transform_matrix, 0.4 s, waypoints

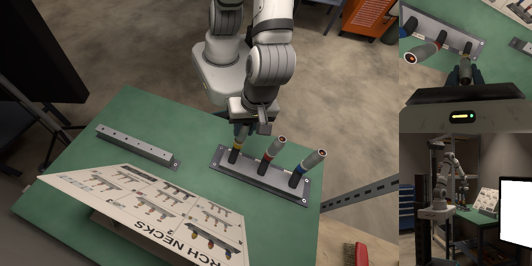R 171 428 170, 0 -1 -100, 97 -25 0, 29. Base. Camera 384 658 609, -18 -51 -84, -95 32 1
matrix: 0.249 0.969 -0.002 0.171 0.968 -0.249 -0.012 0.428 -0.012 0.001 -1.000 0.170; gripper: 0.029
base: 0.000 0.000 0.000

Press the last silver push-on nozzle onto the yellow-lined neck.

matrix: 0.249 0.968 -0.002 0.171 0.968 -0.249 -0.011 0.428 -0.011 0.001 -1.000 0.163; gripper: 0.001
base: 0.000 0.000 -0.001
